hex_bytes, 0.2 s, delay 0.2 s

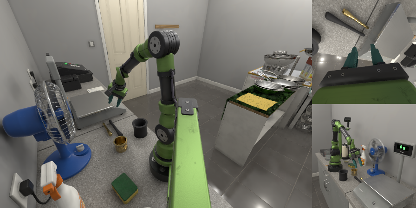R -246 390 687, -38 90 21, -90 -41 14, 39. Camera 1441, 0 50 86, 100 0 0

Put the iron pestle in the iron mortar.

8D27C796289A7914B3954
